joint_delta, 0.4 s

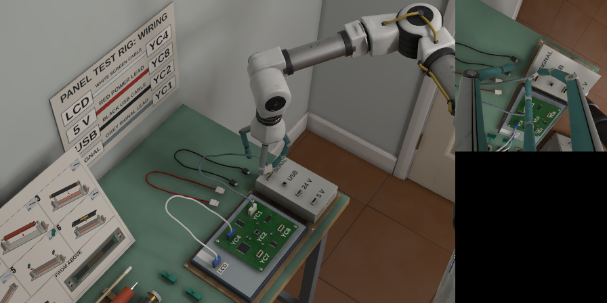R joints 98 51 -106 94 -90 80 55, 539 -249 83, 2 -6 -100, -98 22 -4, 45, tips 0 -51 199, 20 11 202, -12 -1 199. Torso joints 388. Base. Camera 142 731 1437, 29 -56 -78, -89 -46 0

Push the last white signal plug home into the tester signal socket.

R517530491585443474567485t500499500i491498498m519508494 T503 B500500500
